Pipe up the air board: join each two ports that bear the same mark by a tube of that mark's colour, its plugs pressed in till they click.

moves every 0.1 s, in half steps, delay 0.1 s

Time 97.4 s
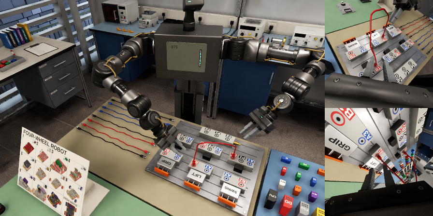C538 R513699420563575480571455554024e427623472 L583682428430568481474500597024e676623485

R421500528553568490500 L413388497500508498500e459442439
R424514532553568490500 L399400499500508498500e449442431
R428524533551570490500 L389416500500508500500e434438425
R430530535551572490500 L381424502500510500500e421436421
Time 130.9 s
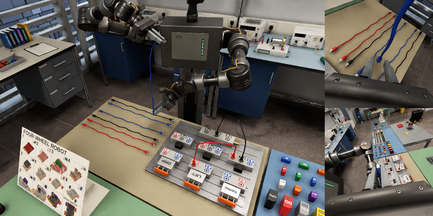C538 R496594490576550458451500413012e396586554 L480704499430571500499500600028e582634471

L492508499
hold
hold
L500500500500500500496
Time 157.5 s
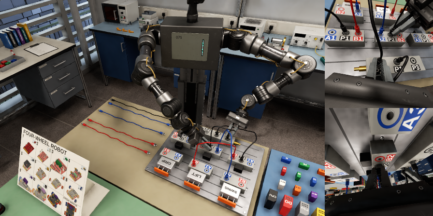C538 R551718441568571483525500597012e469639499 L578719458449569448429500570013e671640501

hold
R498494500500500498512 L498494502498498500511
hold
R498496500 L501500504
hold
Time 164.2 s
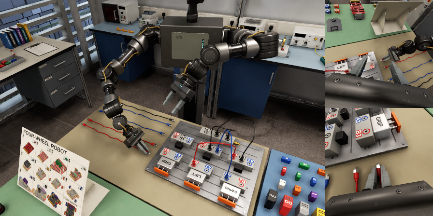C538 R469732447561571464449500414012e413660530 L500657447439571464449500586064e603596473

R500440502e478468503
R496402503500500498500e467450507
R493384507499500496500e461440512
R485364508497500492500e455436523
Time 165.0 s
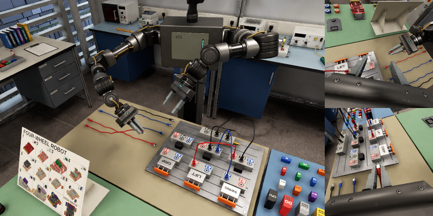C538 R465691450566564461450500414012e401643535 L500657447439571464449500586064e603596473

R470348519491498481500
R472350518491498483500
R476348516492498485500e476440526
R481352511495498491500
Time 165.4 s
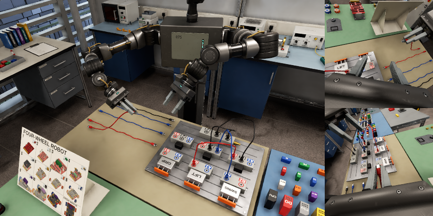C538 R459662454573554458450500413012e393634543 L500657447439571464449500586064e603596473

R485356508497498494500
R491372505
R496388503 L500500500
R500408500 L496504501
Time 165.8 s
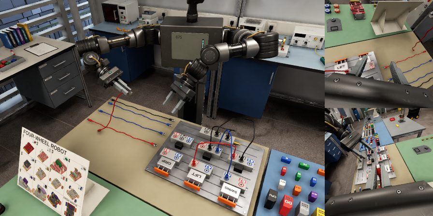C538 R456635455575550458451500413012e392622545 L500657447439571464449500586064e603596473

R502426500 L492510503
R504442497 L481526507
R509454495 L467542511
R519462489 L456558515
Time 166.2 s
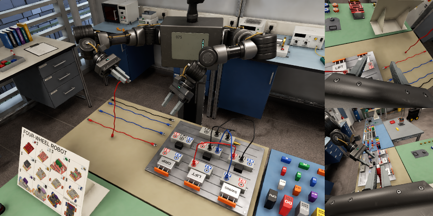C538 R457621455576550458451500413012e394613542 L498661448439571464449500586064e601598472

R526468484 L448564516e442540492
R535470479 L446568516e441542495
R543472475 L446568518e439546497
R550470472 L448570518e441550499
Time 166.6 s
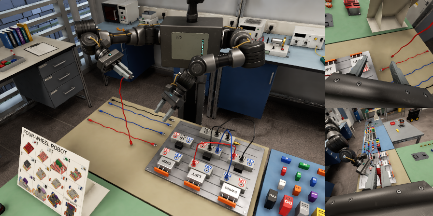C538 R462615452576550458451500413012e398608538 L488673451440571464449500586064e591605471

R558468469 L448568518e444550502
R562464466 L448568516e440550505
R563458464500502500500 L446566518e441548509
R554446470 L452560517
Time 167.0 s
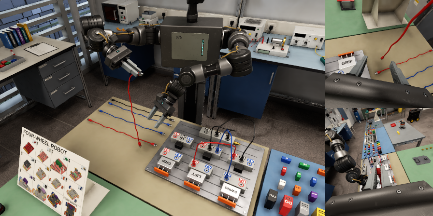C538 R473609446576550458451500413012e406603530 L477687455440571464449500586064e579615471

R541436478 L460552516
R525434490 L473534510
R512444496 L487518506
R502466500 L496506503
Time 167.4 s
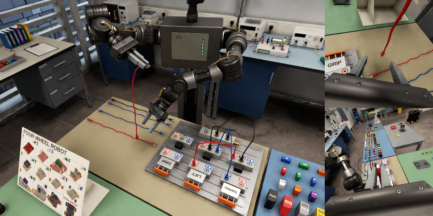C538 R480597441575550458451500413012e415594525 L470696457440571464449500586064e570623473

L498502502
R498498500
hold
hold
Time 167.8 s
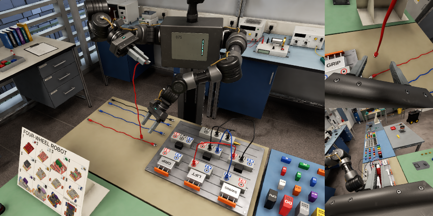C538 R480594441575550457451500413012e417591525 L470696457440571464449500586064e570623474

hold
hold
hold
hold
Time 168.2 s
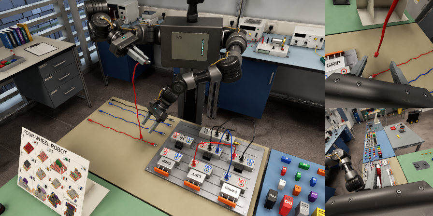C538 R480594442575550457451500413012e417591525 L470696457439571464449500586064e570623474

hold
hold
hold
hold
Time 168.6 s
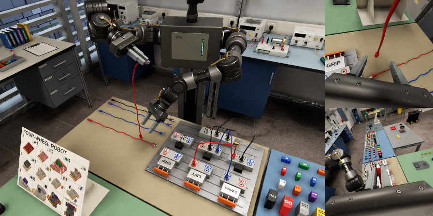C538 R480594442575550457451500413012e417591525 L470696457440571464449500586064e570623474

hold
L498502498500500500493
L495506495498500500486
L490514489
L487520484500500500481
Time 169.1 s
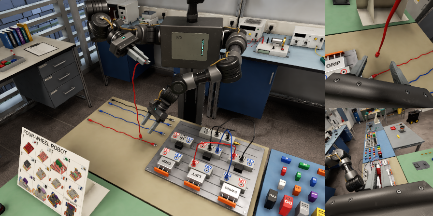C538 R480594442575550457451500413012e417591525 L469697457439571464449500586061e570624474

L483524482
L481524481500500500493
L480526485
L480524487500500500493
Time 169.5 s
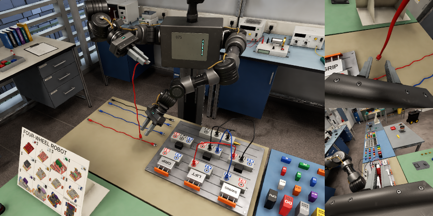C538 R480594442575550457451500413012e417591525 L466701454439571464449500586035e567627475

L482520489
L487516492
L493508495
L498502498
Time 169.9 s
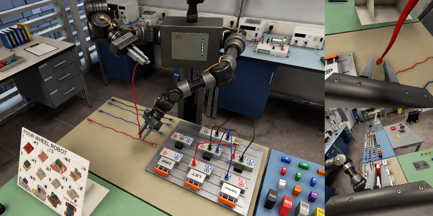C538 R480594442575550457451500413012e417591525 L463705451440571464449500586028e563631477

hold
L500500502500500500496
hold
hold
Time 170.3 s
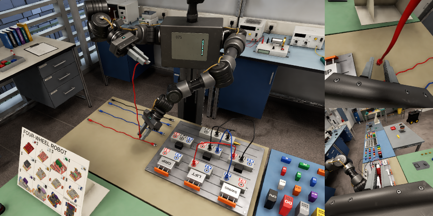C538 R480594442575550457451500413012e417591525 L462706451440571464449500586027e562631477

hold
L500498500500500502476
hold
hold
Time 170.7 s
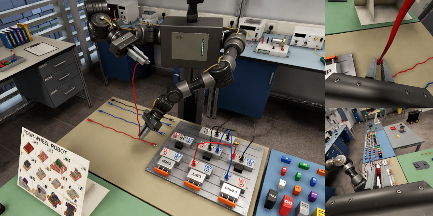C538 R480594442575550457451500413012e417591525 L462706451439571464449500586013e562631477

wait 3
R500500500498498500500 L502498500
R502500500496498503500 L504492497
R502500502489494508500 L509482495
R502500502482490513500 L520470487
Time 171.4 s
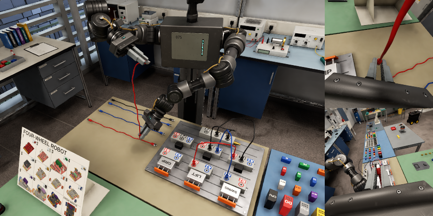C538 R480595441575550458451499413012e417591525 L462705451439571464449499586012e563631476

R503508504471484523500 L539460476
R507520505464480530500 L559452465
R519534507455474537500e484504513 L582444451
R536548511448470542500e481510511 L598436441
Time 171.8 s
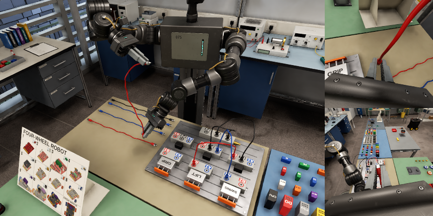C538 R480596442573553456461478410012e416590526 L469698447439571464449500586012e570626474

R561560515446466544500e488514504 L609430433
R582568518445464549500 L617426430
R600574517447462550500 L623426429
R609578514447460550500 L625430429e606450502
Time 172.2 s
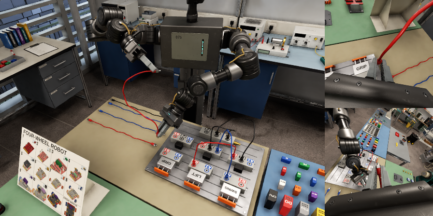C538 R491607444566557451493440420012e414592527 L489685434439571464449499586012e590616469

R611584512449460550500 L626432426498500500500e604456509
R607590510449460552500 L626434426e597460514
R600596509451460554500 L627440428e594470518
R596600508453458553500 L629444428e586474521
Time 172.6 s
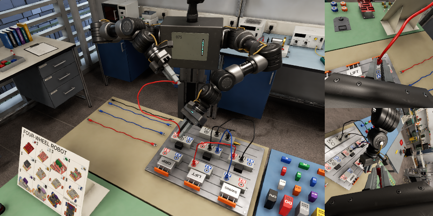C538 R512623446559561447536422449012e422593519 L513672420439570464449500586012e611608471

R588608505456456555500 L633454428e576482521
R579612502458456555500 L637462427e570488522
R571620501458456555500 L639482429500500502500e562500519
R561624501460456557500 L639500431
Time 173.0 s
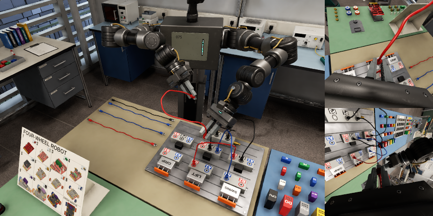C538 R529644447551565444573433488012e437595510 L539662406439570464449500586012e626604474

R548628499462456556500 L632536438
R538632498464454556500 L624568447498498500500
R526638498467458551500e563550474 L599606461
R518636497472464545500 L573628473
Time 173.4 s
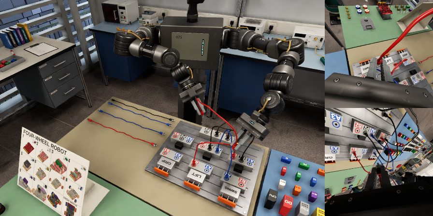C538 R540669447543569441590467527012e452603503 L565668393438569464449500586012e635609476

R510632499481472535500 L547638487
R506624499486480526500 L529634494
R502608502492488515500 L514618498
R500592502495492509500 L506598501
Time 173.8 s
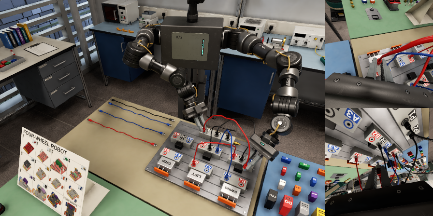C538 R543695446537570439588496548012e462615499 L576693389438569463449500586012e636624475

R498566502 L502572502
R498544502 L500548502
R498522502 L500528502
R498512500 L500514502
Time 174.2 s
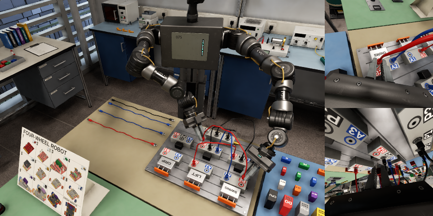C538 R543709446536570439586500551012e464626498 L577709389438569463449500586012e633635475

hold
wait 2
R500498502
R500502502 L498504502
R500512502e506502499 L498512502
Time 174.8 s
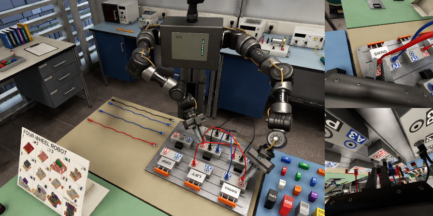C538 R543711446536570439586500551012e464627498 L577711389438569463449500586012e632636475

R502518502 L500520502
R502518502 L500522500
R500518502 L500518500
R498516502 L498514500
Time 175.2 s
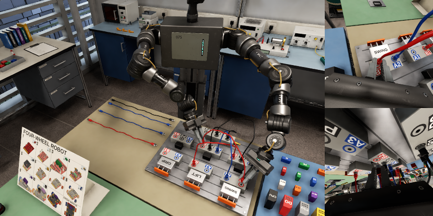C538 R543714447536570439586500551012e465628498 L577714390438569463449500586012e631639475

R500514500 L500514500
R500514500 L500516500
R500520500 L502522500
R498528498504500501500 L502536498503500495500
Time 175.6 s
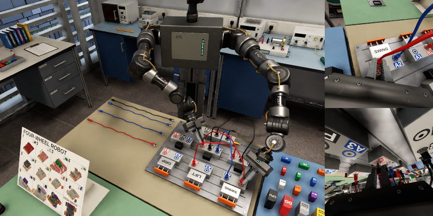C538 R543716447536570438586500551012e465631499 L577716390438569463449500586012e630641475

R497536496507500503500 L501550496507500491500
R497546496511500506500 L501562494508500489500
R497544496 L499562494
R497544496511498504500 L501560494507500493500
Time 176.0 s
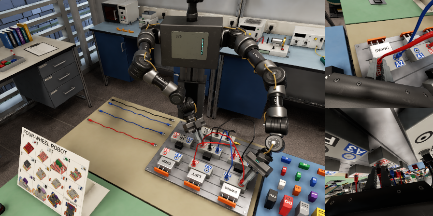C538 R543718447536570438587501550012e466633499 L577717390439570463449501586012e627643474

hold
hold
hold
hold
R498526498509498505500 L499534496505500495500
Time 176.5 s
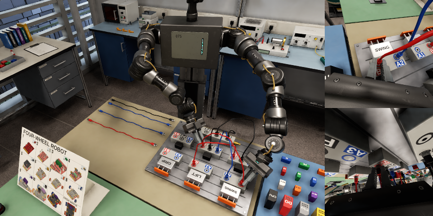C538 R543718447536570438586500550012e466634499 L577718389439570463449501586012e625644474

R500514500507498503500 L500518498504500499500
R500504500504498501500 L498506500502500502500
R500496502502498500500 L498496500500500502500
R500492502500500500500 L498494500498500502500
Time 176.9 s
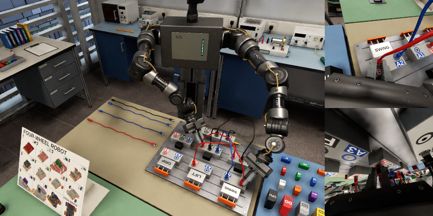C538 R543718447536570439586500551012e465633499 L577718389438570464449500586012e628642474

hold
hold
hold
R500494502498500498512 L496494501498500502512
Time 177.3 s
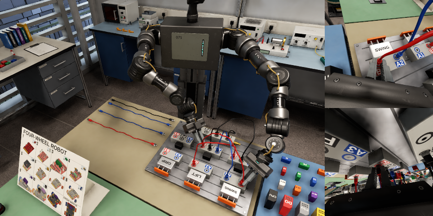C538 R543718446536571439586500551012e465632499 L577718389438570464449500586012e630642475

hold
R500496502 L498496502
hold
hold
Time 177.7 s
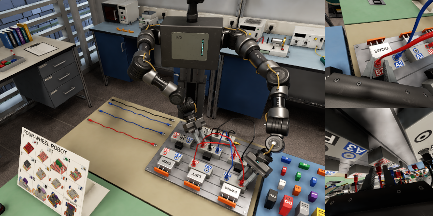C538 R543717447536570438586500551024e465632499 L577717390438569463449500586024e630641475

hold
hold
hold
hold
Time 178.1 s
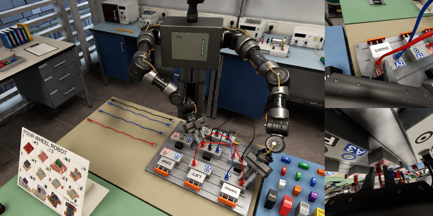C538 R543718447536570439586500551024e465632499 L577718390438569463449500586024e630642475

hold
L502500500
R498498502502502498500 L504496501
R497492507505506495500 L513482508
R494486511509510491500 L522466513
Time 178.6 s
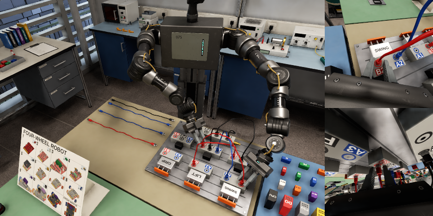C538 R543718447537570439586499551024e465632499 L578717390438569463449500586024e630641475

R491472518516518483500 L530442514
R487460524521526477500 L534422513
R486442526528536470500e462472502 L528392510
R482430525531542465500 L516372510502502500500
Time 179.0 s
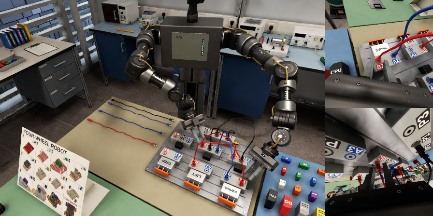C538 R541713450537572441591486540024e460631499 L583707392438569463449500586024e639634477

R479416523536548460500 L494358513502506500500
R477410520538552460500 L469358525502506498500
R468410519540554460500 L439370541502508498500
R459418520541554462500 L420388561500508498500e508426515
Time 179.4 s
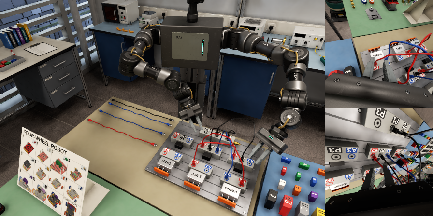C538 R538698454539575446590457505024e452624500 L583682395437569465451500587024e645617480

R444440529541554464500 L407414579500510500500e506438515
R430464535541554464500e427486525 L399432592502510500500
R423496542541556465500e422508530 L396454603502510500500
R422518544541556465500e422522534 L395464607500508500505e494474503
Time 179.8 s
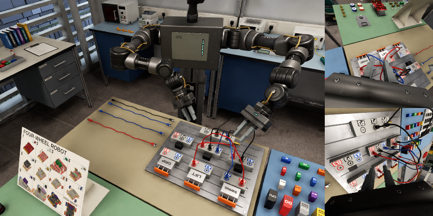C538 R528685460540579453570441461024e440619504 L566663409436570468456500590024e647604483

R426538545544556467500 L396478613500510500500e488482500
R430548545544556469500 L400486616502510500513
R434548542542558471500 L400484618502510500500
R434554542543558473500 L405492619502510498508
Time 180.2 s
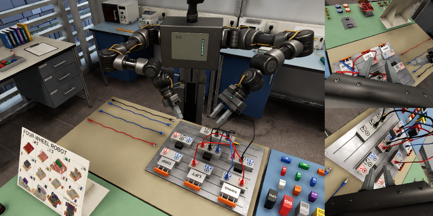C538 R513690468541582460535445424024e425625511 L546658430434570472461500592037e644600483

R436556542543558473500 L405496621500510500500
R437558540543558473500 L407496621500510500507e437472481
R439562537541558478500 L411498621502508500500e427466483
R444560533539554480500 L416496612500508500508e419464484
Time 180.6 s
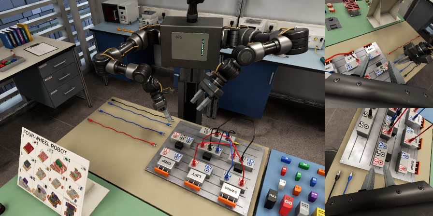C538 R500701476543584467492467406024e414635520 L528657454433571476467500594052e635595480

R454558529534548483500 L428498598500508500500
R465552521528540486500 L439496580500508500504
R478544513521530491500 L454502557
R489532506515520494500 L467508537
